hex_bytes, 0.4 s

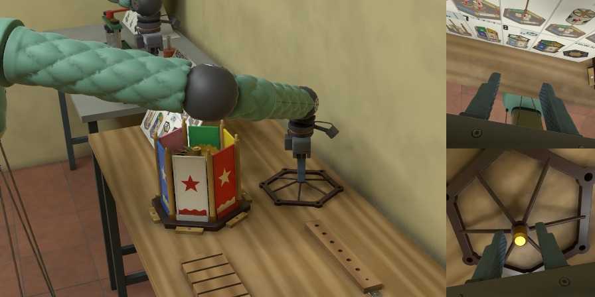R 176 872 1659, 0 100 0, -9 0 -100, 38. L -236 648 1925, 0 100 0, 33 0 -95, 50. Base. Camera 920, -2 43 90, 100 4 0

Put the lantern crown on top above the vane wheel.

7FF7FA7FE800800800F648008008008008008008AE800800800
